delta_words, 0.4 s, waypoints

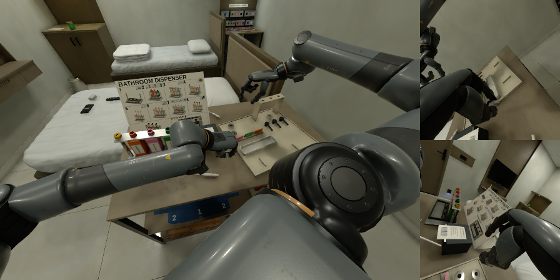R 161 322 530, -33 94 -6, -89 -29 35, 19, tips 17 22 124, 26 72 125, 6 44 75, -13 40 67. L 65 432 316, 15 97 21, -90 22 -38, 0, tips 15 -34 123, 24 -56 125, 6 -44 66, -13 -41 58. Base. Head -38 48. Camera 564, 0 74 67, 100 0 0

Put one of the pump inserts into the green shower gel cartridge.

R right 0 open 1t500500500i500500500m500501499r500500500 L left 34 up 101 away 15 tipnear 19 ccw 12 tipright 10 open 1t503486496i499515494m500499497r500499498
